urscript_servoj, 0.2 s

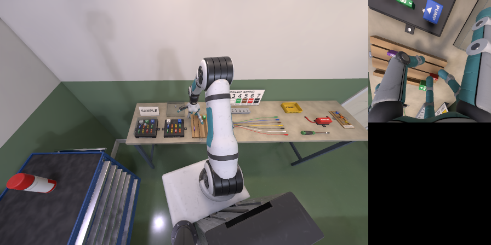R joints 12 43 100 1 37 39, 593 -110 936, 0 1 -100, 62 -78 -1, 43, tips 0 -30 146, 112 -37 130, 17 24 146, -17 24 147, -112 -37 130. Torso joints 787. Base. Camera 12 162 1723, 55 -19 -81, -33 -94 0
servoj([0.2094, 0.7447, 1.7494, 0.0172, 0.6463, 0.6756])
rq_move(185)
set_thumb([0.000, -0.030, 0.146])
set_index([0.112, -0.037, 0.130])
set_middle([0.017, 0.024, 0.146])
set_ring([-0.017, 0.024, 0.147])
set_little([-0.112, -0.037, 0.130])
set_torso([0.787])
set_base([0.000, 0.000, 0.0000])

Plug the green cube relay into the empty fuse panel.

servoj([0.2965, 0.7548, 1.7290, 0.0007, 0.6598, 0.3488])
set_index([0.113, -0.037, 0.129])
set_middle([0.018, 0.024, 0.146])
set_ring([-0.017, 0.024, 0.146])
set_base([0.000, 0.000, -0.0001])
